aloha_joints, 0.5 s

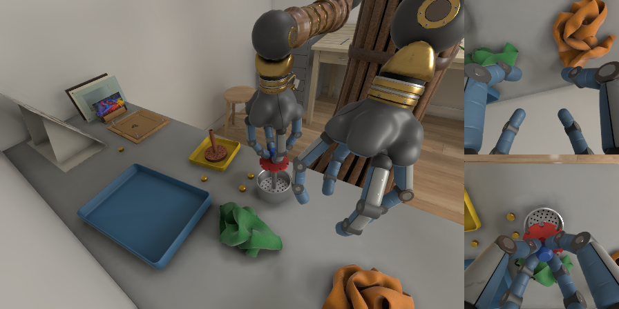R joints -43 32 38 69 -19 -94 -47, 702 -6 165, 0 0 -100, 57 82 0, 17, tips 0 -14 179, 21 0 178, 0 23 179, -16 0 179. L joints 35 82 -126 87 51 -43 23, 795 208 224, 42 -2 -91, -52 81 -26, 89, tips 0 55 179, 54 0 179, 0 -54 179, -54 0 178. Torso joints 624. Camera 1059 283 564, -46 -60 -66, -73 68 -12
[0.616, 1.426, -2.204, 1.520, 0.895, -0.744, 0.408, 0.46, 0.000, 0.055, 0.179, 0.054, 0.000, 0.179, 0.000, -0.054, 0.179, -0.054, 0.000, 0.178, -0.756, 0.550, 0.661, 1.202, -0.330, -1.644, -0.825, 0.09, 0.000, -0.014, 0.179, 0.021, 0.000, 0.178, 0.000, 0.023, 0.179, -0.016, 0.000, 0.179, 0.624]

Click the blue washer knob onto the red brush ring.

[0.616, 1.426, -2.204, 1.520, 0.895, -0.744, 0.408, 0.46, 0.000, 0.054, 0.178, 0.055, 0.000, 0.179, 0.000, -0.054, 0.179, -0.054, 0.000, 0.178, -0.755, 0.549, 0.660, 1.197, -0.329, -1.637, -0.823, 0.01, 0.000, 0.002, 0.169, -0.002, 0.002, 0.164, 0.000, -0.005, 0.164, 0.010, 0.001, 0.163, 0.624]
